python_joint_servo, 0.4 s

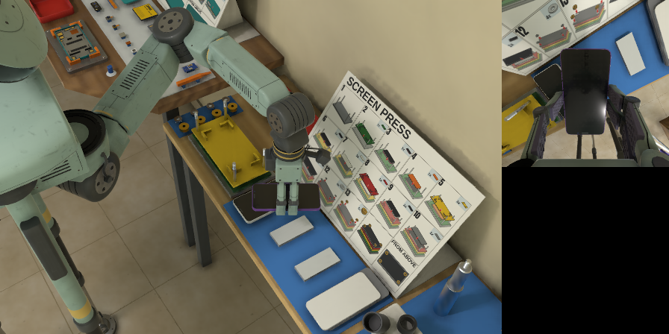R joints -33 107 79 117 70 92 -55, 594 -199 113, 0 -1 -100, -51 -86 0, 70. Torso joints 530. Camera 154 -799 1099, 32 55 -77, 86 -51 -1
arm.servo_j([-0.579, 1.863, 1.379, 2.039, 1.229, 1.597, -0.954])
arm.gripper.move(0.070)
torso.move(0.530)

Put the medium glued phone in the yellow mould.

arm.servo_j([-0.836, 1.830, 1.204, 2.101, 1.158, 1.745, -0.396])
arm.gripper.move(0.059)
